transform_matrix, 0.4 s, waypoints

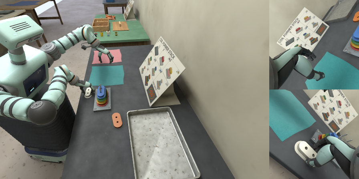R 460 22 814, 0 0 -100, 98 22 0, 32, tips 12 16 105, 17 59 105, 3 61 105. L 550 193 951, 0 0 -100, -100 0 0, 52, tips 12 -7 104, 18 -71 106, 3 -71 105. Base. Camera 824 -557 1403, -8 74 -67, 99 11 0
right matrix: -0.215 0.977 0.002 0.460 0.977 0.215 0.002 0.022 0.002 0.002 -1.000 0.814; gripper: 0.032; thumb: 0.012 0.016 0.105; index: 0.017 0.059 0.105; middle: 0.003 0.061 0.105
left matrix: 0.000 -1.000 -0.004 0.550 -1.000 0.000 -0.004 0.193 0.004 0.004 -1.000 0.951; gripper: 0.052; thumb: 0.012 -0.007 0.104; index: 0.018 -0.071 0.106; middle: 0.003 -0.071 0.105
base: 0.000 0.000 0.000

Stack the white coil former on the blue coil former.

right matrix: -0.215 0.977 -0.002 0.460 0.977 0.215 0.001 0.020 0.001 -0.002 -1.000 0.838; gripper: 0.017; thumb: 0.015 0.044 0.096; index: 0.017 0.042 0.099; middle: 0.003 0.051 0.102
left matrix: 0.000 -1.000 -0.004 0.551 -1.000 0.000 -0.004 0.193 0.004 0.004 -1.000 0.951; thumb: 0.013 -0.007 0.104; middle: 0.003 -0.071 0.106
